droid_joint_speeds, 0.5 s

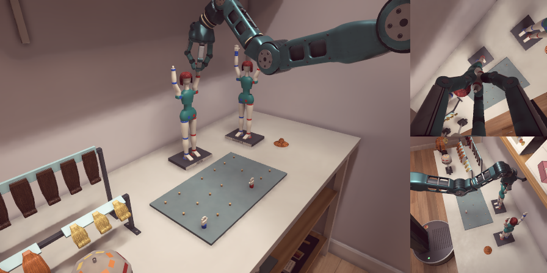R joints 12 66 64 22 -83 157, 725 -84 371, 18 5 -98, -94 -29 -19, 10, tips 0 -13 151, 11 6 151, -12 7 151. Torso joints 677. Base. Camera -10 674 596, 61 -66 -44, -74 -67 -2

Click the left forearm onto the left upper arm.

[0.00, -0.03, -0.02, 0.00, 0.05, -0.02, 0.94, 0.000, 0.000, 0.000, 0.000, 0.002, 0.000, 0.000, 0.000, 0.000, 0.000, 0.000, 0.000, 0.000]
